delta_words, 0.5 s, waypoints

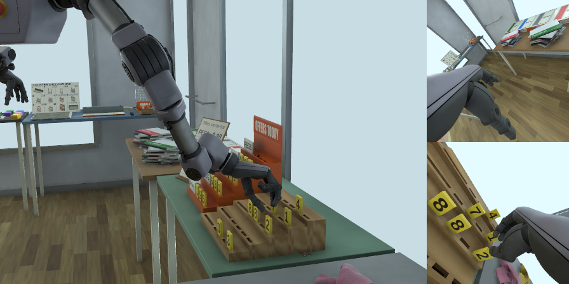R 140 417 1248, 36 88 -31, 90 -25 35, 20, tips 15 29 125, 22 64 125, 5 64 125, -11 40 66, -27 38 59. L -837 202 2017, 0 100 0, -24 0 -97, 96, tips 15 12 123, 26 -105 124, 5 -106 125, -16 -106 122, -40 -102 103. Base. Camera 547, 0 19 98, 100 2 0

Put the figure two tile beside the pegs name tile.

R left 1 down 37 near 19 tipaway 0 open 1t500500500i501500500m500500500r500500500l500500500 L right 0 tipaway 0 B500500500
